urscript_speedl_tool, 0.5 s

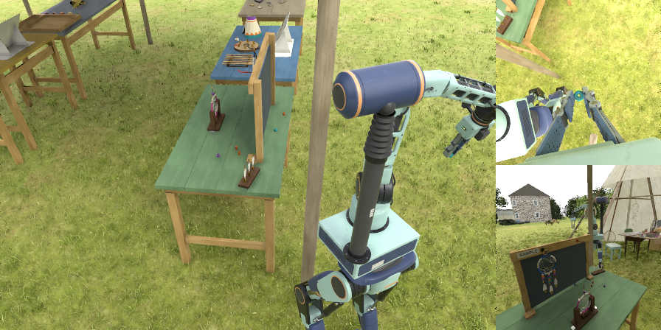R 716 883 1159, -13 94 31, 91 -1 41, 21. Base. Camera 1360, -3 62 78, 100 5 0

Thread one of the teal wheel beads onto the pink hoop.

speedl(in_tool([0.000, 0.000, 0.000, 0.00, 0.00, 0.00]), a=5)
rq_move(227)
set_base([0.018, -0.180, 0.474])
